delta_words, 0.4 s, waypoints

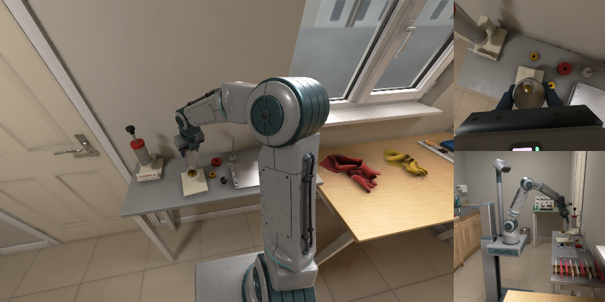R -166 475 528, -19 94 28, 82 0 57, 55. Base. Camera 684, 0 67 75, 100 0 0

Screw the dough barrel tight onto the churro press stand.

R left 2 down 9 near 22 tipaway 0 close 10 B500500500
